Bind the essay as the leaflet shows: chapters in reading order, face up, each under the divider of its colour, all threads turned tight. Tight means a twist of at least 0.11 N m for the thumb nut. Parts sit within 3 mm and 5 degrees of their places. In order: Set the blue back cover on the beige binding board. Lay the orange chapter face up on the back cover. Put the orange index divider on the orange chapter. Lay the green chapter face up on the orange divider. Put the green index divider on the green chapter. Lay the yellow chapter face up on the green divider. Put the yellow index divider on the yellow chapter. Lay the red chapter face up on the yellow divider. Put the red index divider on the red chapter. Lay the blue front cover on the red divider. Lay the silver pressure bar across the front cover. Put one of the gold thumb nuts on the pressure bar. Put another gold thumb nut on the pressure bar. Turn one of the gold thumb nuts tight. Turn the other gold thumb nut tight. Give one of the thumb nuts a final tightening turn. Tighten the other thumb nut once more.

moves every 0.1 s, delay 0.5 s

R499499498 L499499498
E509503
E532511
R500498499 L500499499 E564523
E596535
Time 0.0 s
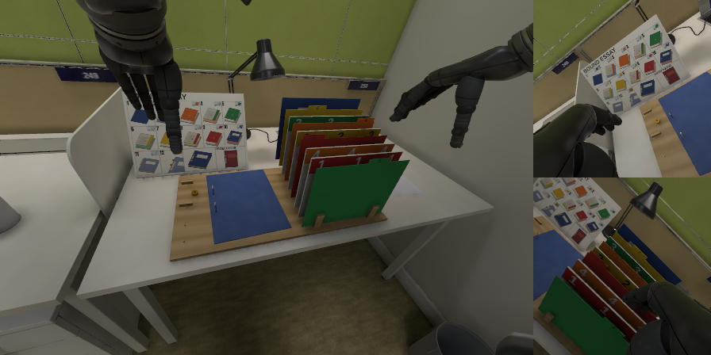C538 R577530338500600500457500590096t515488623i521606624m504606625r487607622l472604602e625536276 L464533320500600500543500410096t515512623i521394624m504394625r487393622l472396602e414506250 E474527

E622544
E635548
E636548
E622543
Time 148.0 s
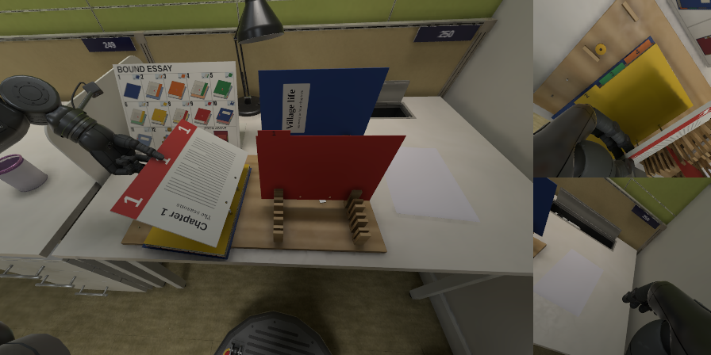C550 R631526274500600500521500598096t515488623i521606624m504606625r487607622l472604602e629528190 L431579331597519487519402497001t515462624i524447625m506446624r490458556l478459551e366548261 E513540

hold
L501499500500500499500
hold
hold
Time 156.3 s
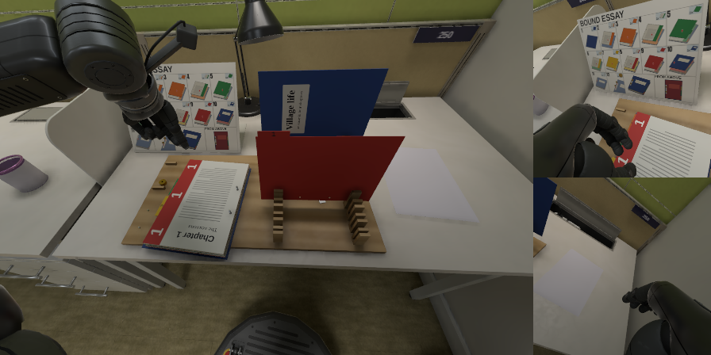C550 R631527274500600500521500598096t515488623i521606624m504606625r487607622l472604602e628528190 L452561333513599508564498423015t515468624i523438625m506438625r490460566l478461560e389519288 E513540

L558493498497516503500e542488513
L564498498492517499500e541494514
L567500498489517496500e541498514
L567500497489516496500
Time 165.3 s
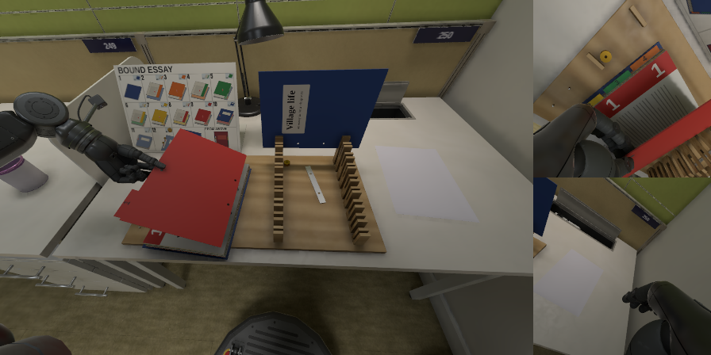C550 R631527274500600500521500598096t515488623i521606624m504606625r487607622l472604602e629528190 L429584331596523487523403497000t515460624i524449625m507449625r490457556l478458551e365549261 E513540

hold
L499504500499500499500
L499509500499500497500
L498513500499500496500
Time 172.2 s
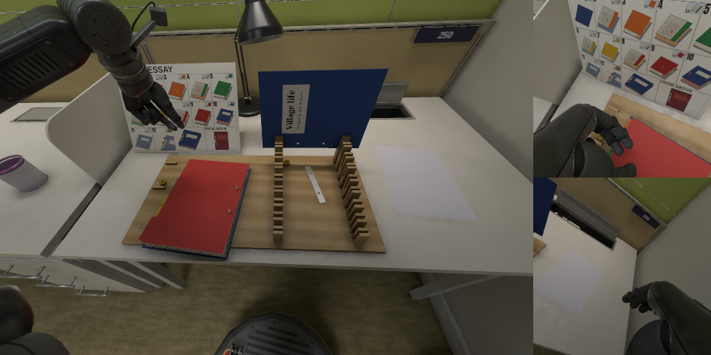C550 R631527274500600500521500598096t515488623i521606624m504606625r487607622l472604602e628528190 L444561357531595496570474434016t515469624i524438625m507438625r490460566l478461559e388527291 E513540

L537469519515515518500
L542476514509515513500
L550483509504516508500e537487507
L558491504497516503500e539491507
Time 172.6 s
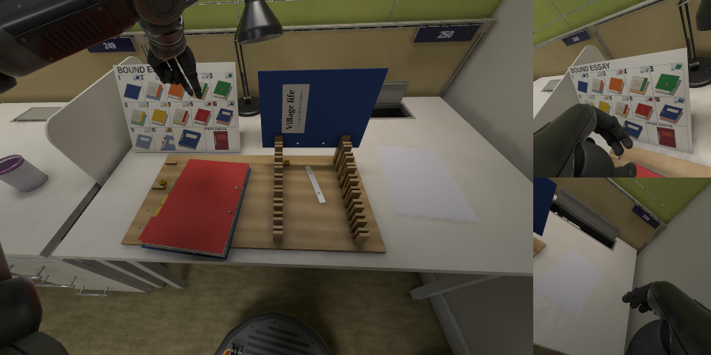C550 R631527274500600500521500598096t515488623i521606624m504606625r487607622l472604602e628528190 L458545367502599516555512418016t515469624i524438625m507438625r490460566l478461559e404515299 E513540

L564496500492517499500e543497509
L567500497490517497500e545502509
L567500497490516496500e548505508
L564502496491514496500e549506505
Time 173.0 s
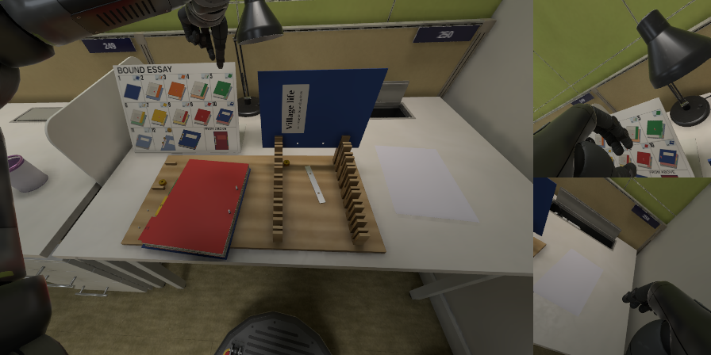C550 R631527274500600500521500598096t515488623i521606624m504606625r487607622l472604602e628528190 L477535375487594531531533411016t515469624i524438625m507438625r490460566l478461559e420509302 E513540

L559506496492512497500t500501500m500499500e549508502
L547509497495508498500e542509500
L534509498497504498500e531508498
L517505498
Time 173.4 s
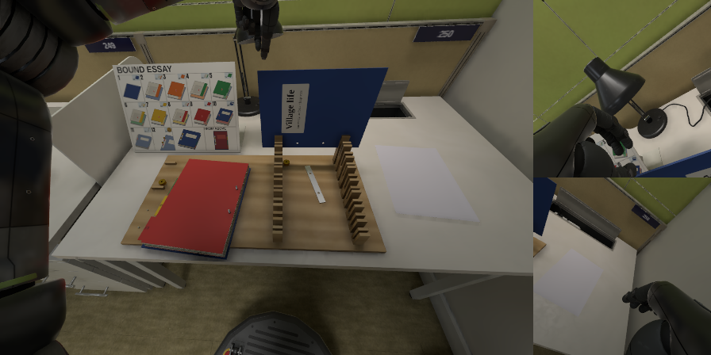C550 R631527274500600500521500598096t515488623i521606624m504606625r487607622l472604602e628527190 L502534374494597521511522403016t515469624i524438625m507438625r490460566l478461559e440509306 E513540

L504501498
hold
hold
hold
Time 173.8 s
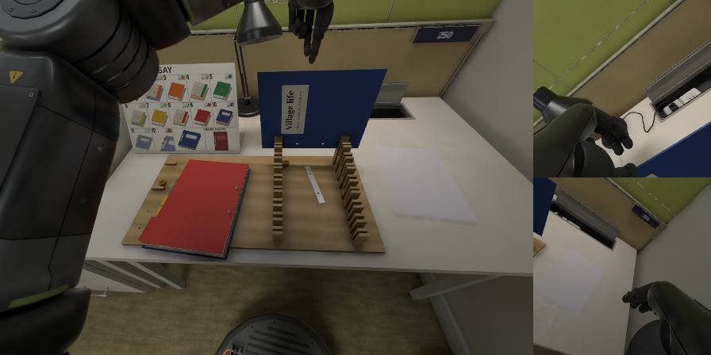C550 R631527274500600500521500598096t515488623i521606624m504606625r487607622l472604602e628528190 L527538373500599511497511401017t515469624i524438625m507437625r490460566l478461559e457512307 E513540

hold
L498498499
L497498499
hold
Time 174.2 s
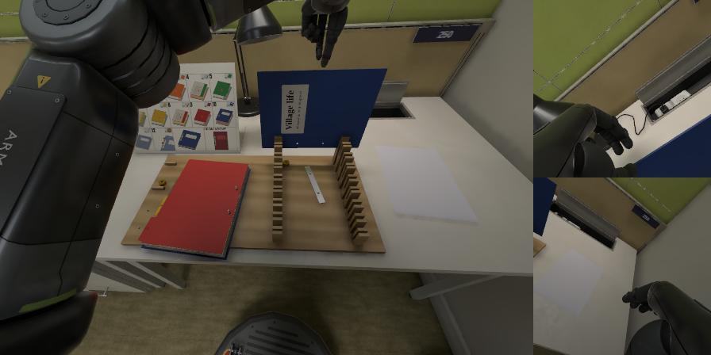C550 R630527274500600500521500598096t515488623i521606624m504606625r487607622l472604602e628528190 L529539373501599511497511401017t515469624i524438625m507437625r490460566l478461559e459513307 E513540

hold
hold
L499503499
L499507498t500499500
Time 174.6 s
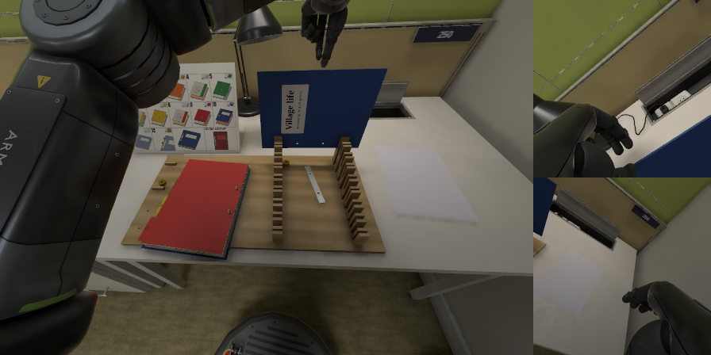C550 R631527274500600500521500598096t515488623i521606624m504606625r487607622l472604602e628528190 L528539373501599511497511401017t515469624i524438625m507437625r490460566l478461559e458512307 E513540

L498511498t500495499i499502499m499502499r500500499
L498513499t500498500i500501500m500502500r500499500
L498514499t500497500i500501500m500501500r500500499
L499513498t500500501m500501501r500500501
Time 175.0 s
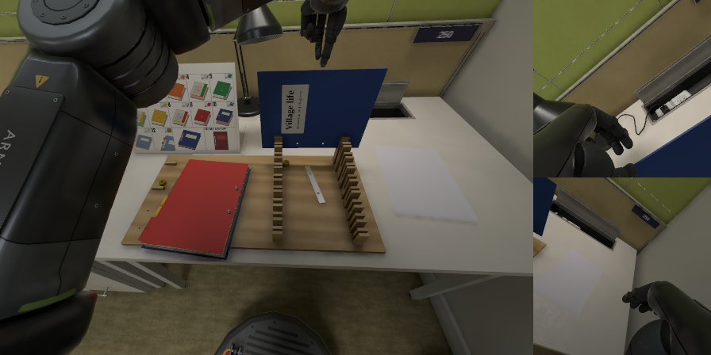C550 R631527274500600500521500598096t515488623i521606624m504606625r487607622l472604602e628528190 L528540373501599511497511401017t515469624i524438625m507437625r490460566l478461559e458513307 E513540

L499511497t501500500
L499508496500501500500t501494498i499503499m500504499r500500499
L498504497t500498500i500501500m500502500r499500500
Lt500497499m500502499r500500499
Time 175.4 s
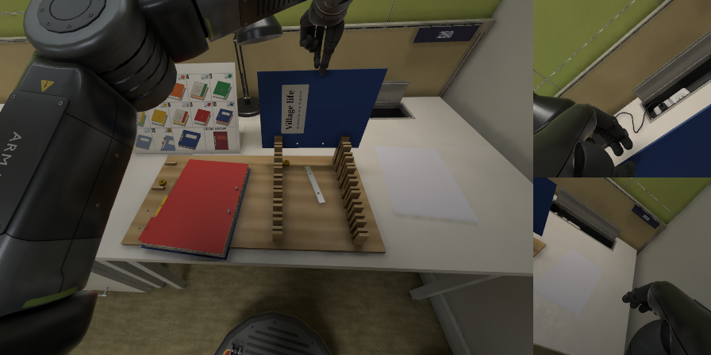C550 R631527274500600500521500598096t515488623i521606624m504606625r487607622l472604602e628528190 L528545372501599511497511401013t515466624i524439625m506439625r490460566l478461559e456515308 E513540

Lt500492497i499503499m500504498r500500498l501500498
Lt499500500i500501500m500502500r500500501l501500501
L499499499t499501502i500503501m500503501r500500501
Lt499507502m500498501
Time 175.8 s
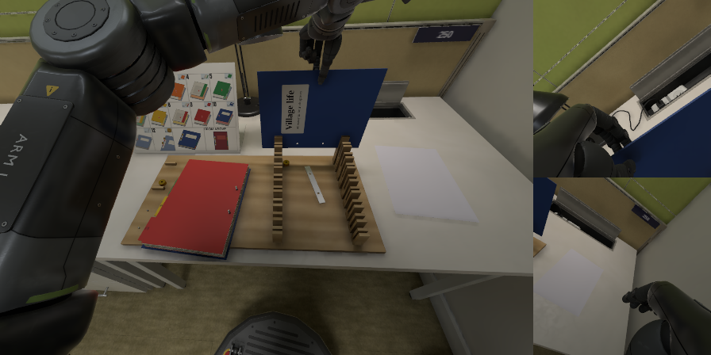C550 R631527274500600500521500598096t515488623i521606624m504606625r487607622l472604602e628528190 L528549371501599511496511401007t516463623i523441625m506441625r490460566l478461559e454517309 E513540

Li500504500
Li500506500m500497500
Li500506500
Lt501492498i499502499m500503499r500500499l500500499
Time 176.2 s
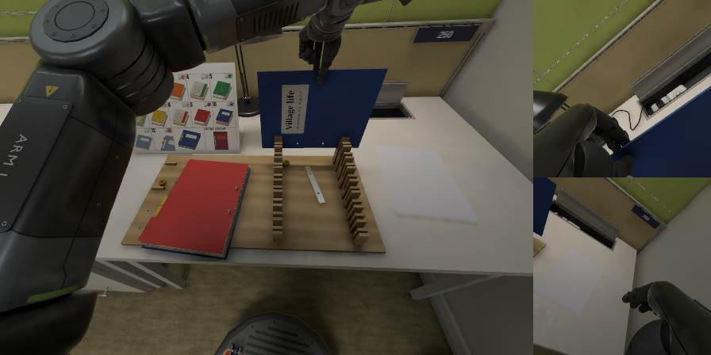C550 R631527274500600500521500598096t515488623i521606624m504606625r487607622l472604602e628528190 L528549371501599511496511401004t515462624i524442626m506444625r490460566l479461560e454517309 E513540

Lt501497500i500502499m500502500r500499500
Lm500504500r500500501
Lt500503501i500501500m500504501
Lt500502500m500505500l500500501
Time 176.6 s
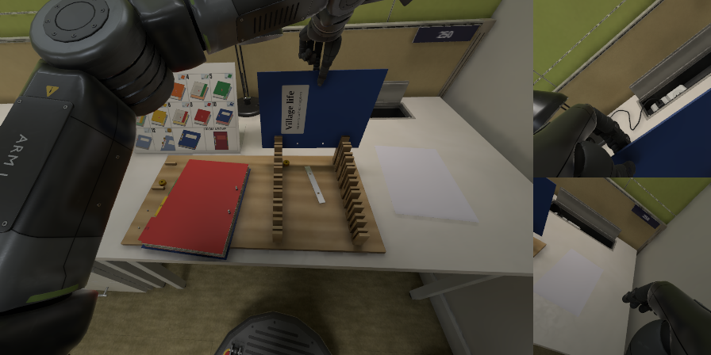C550 R631527274500600500521500598096t515488623i521606624m504606625r487607622l472604602e628528190 L528549371501599511496511401007t514466624i524447626m506441625r490460566l479461560e454517309 E513540

Lt500497499i499502499m500500499r500500499
Lt501488497i499506498m499503498r500500498l500500499
Lt502481494i498509497m499505497r500500497l501500497
Lt502480493i497511496m499508496r500500497
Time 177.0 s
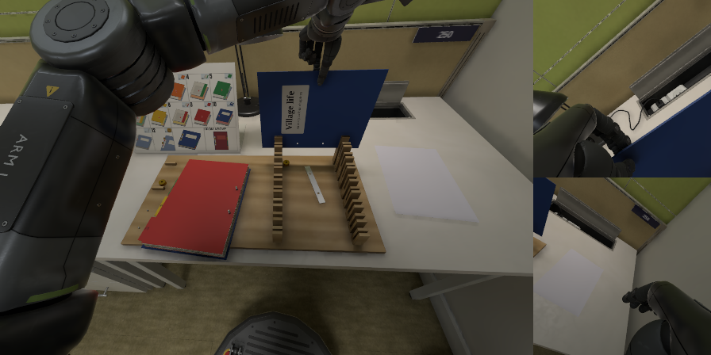C550 R631527274500600500521500598096t515488623i521606624m504606625r487607622l472604602e628528190 L528549371501599511496511401003t515465625i524448626m506446626r490460567l479461559e454517309 E513540

Li497512495r500500497l501500497
Lr500500497
Lr500500497l500500498
Lr500500497l500500498
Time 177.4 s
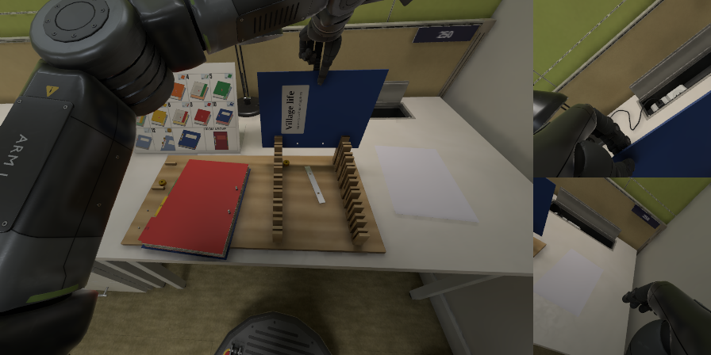C550 R631527274500600500521500598096t515488623i521606624m504606625r487607622l472604602e628528190 L528549371501599511496511401000t515461624i524449626m506448624r490460565l479461558e454517309 E513540

L498497499
L496487500496500500500r500499497l500499498
L492476501493500500500
L483468501492500500500
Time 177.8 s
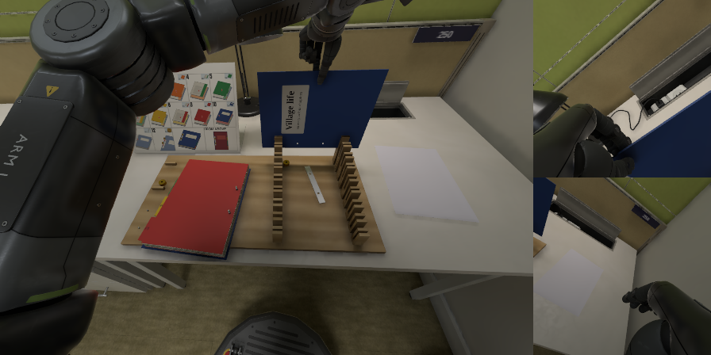C550 R631527274500600500521500598096t515488623i521606624m504606625r487607622l472604602e628528190 L528549371501599511496511401000t515461624i525449625m505448624r490460561l479461555e455517309 E513540

L471466502493500501500r499499499l500499498
L455471503496500500500e474487497
L443481503e455491500
L432490504r500499499e443497500
L429496503e441503498
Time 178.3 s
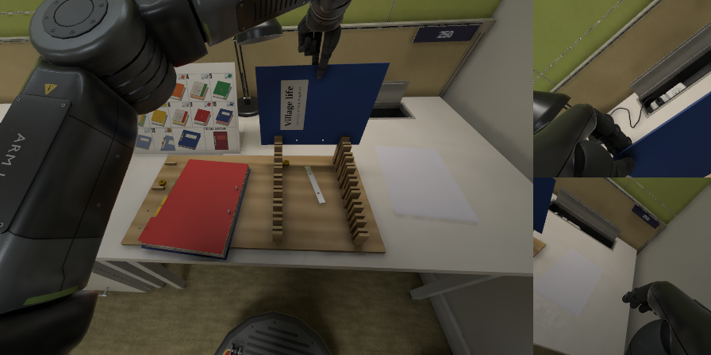C550 R631527274500600500521500598096t515488623i521606624m504606625r487607622l472604602e628528190 L526543372500600504496504400000t515461624i525450625m505449624r490459558l479460553e456514308 E513540

L428498503e443507495
L427498503e445508491
L427498503e449509488
L429499502499500500500e455509486
